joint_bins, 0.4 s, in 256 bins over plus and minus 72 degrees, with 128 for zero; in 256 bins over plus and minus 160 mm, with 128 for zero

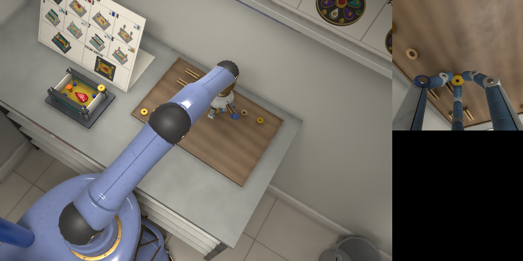R joints 17 52 14 73 -13 56 -123, 631 -85 903, 1 0 -100, -53 85 -1, 21, tips 0 -18 146, 16 9 146, -17 10 146. Torso joints 564. Base. Camera 39 -266 2079, 38 15 -91, 53 -85 7

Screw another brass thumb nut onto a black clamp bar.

121 118 129 141 129 125 125 12 128 128 128 128 128 128 128 128 128 128 128 128 128
